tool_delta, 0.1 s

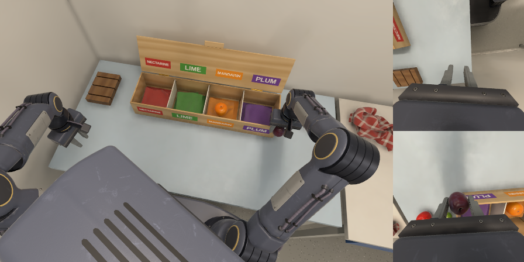R 329 859 411, 0 100 0, -98 0 20, 47. L -403 761 329, 1 100 0, -39 0 -92, 26. Base. Camera 1003, 0 90 43, 100 0 0

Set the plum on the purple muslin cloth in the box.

R480512493500500500498 L500500500500500500500 B500500500
